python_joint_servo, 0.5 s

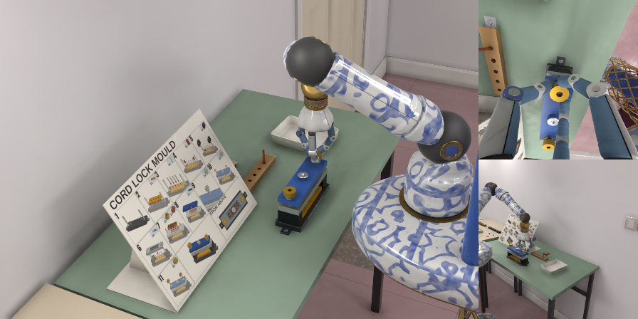R joints -33 54 -70 124 66 56 123, 410 -142 115, 1 0 -100, -94 35 -1, 30, tips 0 -21 146, 22 -4 144, -14 21 146. Torso joints 584. Base. Camera -193 1316 1209, 41 -71 -57, -88 -46 -5
arm.servo_j([-0.570, 0.940, -1.227, 2.157, 1.158, 0.982, 2.147])
arm.gripper.move(0.030)
arm.move_thumb(0.000, -0.021, 0.146)
arm.move_index(0.022, -0.004, 0.144)
arm.move_middle(-0.014, 0.021, 0.146)
torso.move(0.584)
base.move(0.000, 0.000, 0.000)

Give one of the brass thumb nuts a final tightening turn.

arm.servo_j([-0.573, 0.939, -1.228, 2.159, 1.157, 0.982, 2.145])
arm.gripper.move(0.047)
arm.move_thumb(0.000, -0.031, 0.146)
arm.move_index(0.027, 0.016, 0.147)
arm.move_middle(-0.026, 0.016, 0.147)
